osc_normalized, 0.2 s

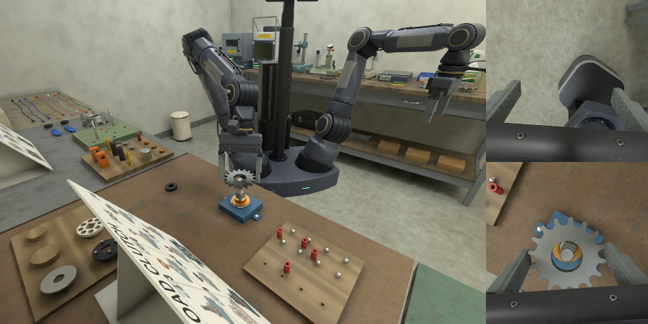R 363 -235 113, 29 -9 -95, -28 -96 0, 89. L 271 420 221, 0 0 -100, 48 -88 0, 110. Base. Camera 893 -303 464, -86 13 -49, 15 99 -1

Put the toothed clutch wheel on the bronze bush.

[-0.001, 0.001, -0.124, 0.000, 0.000, 0.000, -0.50, 0.000, 0.000, 0.000, 0.000, 0.000, 0.000, -1.00, 0.000, 0.000, 0.000]
